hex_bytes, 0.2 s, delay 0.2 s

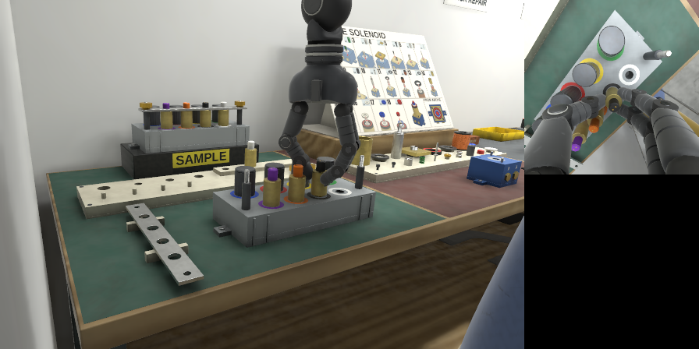R 105 173 625, 4 100 -1, 93 -4 -36, 14, tips 0 -19 176, 15 19 178, -15 17 178. Base. Camera 268, 1 28 96, 100 -4 0

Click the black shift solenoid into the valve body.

7FB7FF848800800800FF2800800800800800800800800800800800800
